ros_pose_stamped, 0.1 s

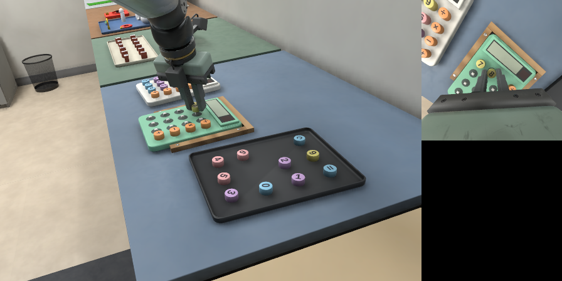R 474 630 43, 18 18 -97, 71 -70 0, 20. Camera 312 -73 369, 22 83 -51, 95 -31 -10
pose: {position: {x: 0.4744, y: 0.6304, z: 0.0428}, orientation: {x: -0.915, y: -0.381, z: -0.121, w: 0.048}}
gripper: {position: 0.0197}

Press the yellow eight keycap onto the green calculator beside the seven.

pose: {position: {x: 0.4743, y: 0.6304, z: 0.0349}, orientation: {x: -0.915, y: -0.381, z: -0.119, w: 0.049}}
gripper: {position: 0.0000}
